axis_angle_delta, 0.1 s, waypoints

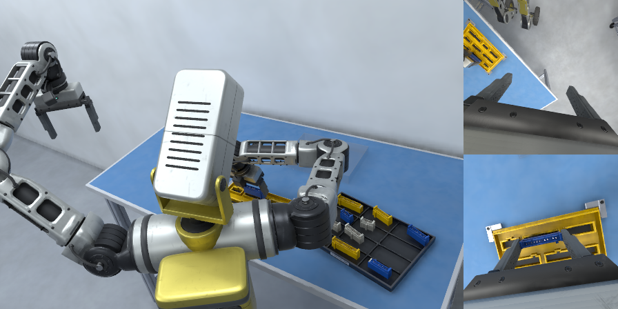R 464 -102 57, 27 -21 -94, -61 -80 0, 79. L 347 328 439, 0 0 -100, 0 100 0, 110. Base. Camera -566 -153 927, 82 8 -57, -2 -99 -17

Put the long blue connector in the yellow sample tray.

right position: 0.2 0.1 -1.7; rotation: 0.01 0.09 1.00 0.6; gripper: 6.9
left position: 0.0 -0.1 0.0
base: 0.1 0.0 0.0
